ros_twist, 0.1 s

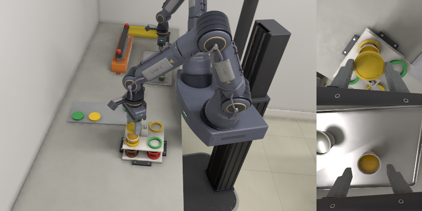R 134 -543 74, 0 0 -100, -25 -97 0, 62. L 426 148 167, 0 0 -100, 27 -96 0, 54. Base. Camera 587 934 962, -23 -73 -65, -97 24 8

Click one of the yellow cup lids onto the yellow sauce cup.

right_twist: {linear: {x: 0.001, y: 0.000, z: -0.020}, angular: {x: 0.00, y: 0.00, z: 0.00}}
right_gripper: {position: 0.062}
left_twist: {linear: {x: 0.011, y: 0.008, z: -0.091}, angular: {x: 0.01, y: -0.07, z: -0.09}}
left_gripper: {position: 0.044}
cmd_vel: {linear: {x: 0.000, y: 0.000}, angular: {z: 0.00}}
